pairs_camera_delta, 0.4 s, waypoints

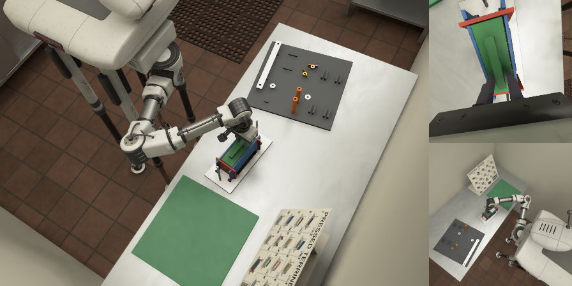R 106 -7 1453, 10 45 89, -77 -53 36, 26. Base. Camera 1416, -9 -44 -89

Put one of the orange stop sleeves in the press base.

position x=+21 y=-48 z=-38 rotation rx=+0.0 ry=+0.1 rz=+0.0 grip=+4 | base forward=+0 left=+0 turn_left=+0.0
